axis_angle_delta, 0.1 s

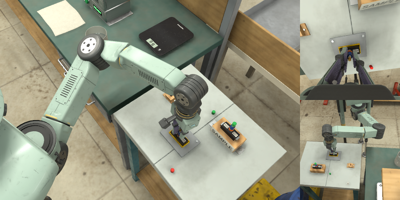R 559 -285 61, 0 0 -100, -45 -90 0, 14. Base. Camera 181 -420 884, 43 30 -85, 59 -81 1

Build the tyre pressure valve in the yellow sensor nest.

position: -0.1 0.1 0.0; rotation: 0.00 0.00 -1.00 26.0; gripper: 0.8
